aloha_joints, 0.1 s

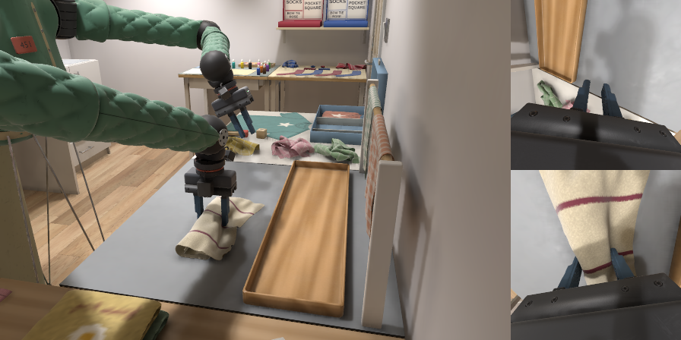R joints 86 49 -112 113 -103 68 -16, 670 -222 20, 0 0 -100, 99 -12 0, 50. L joints 79 43 -93 121 -127 78 -14, 711 93 141, 42 -5 -90, -90 10 -43, 23. Torso joints 715. Base. Camera 875 -1063 494, -11 92 -38, 99 12 -1
[1.375, 0.754, -1.615, 2.120, -2.223, 1.364, -0.239, 0.21, 1.506, 0.862, -1.956, 1.980, -1.805, 1.192, -0.273, 0.46, 0.715, 0.000, 0.000, 0.000]

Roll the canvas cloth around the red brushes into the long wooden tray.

[1.375, 0.754, -1.615, 2.120, -2.223, 1.364, -0.239, 0.21, 1.514, 0.867, -1.950, 1.987, -1.795, 1.202, -0.276, 0.43, 0.715, 0.000, 0.000, 0.000]
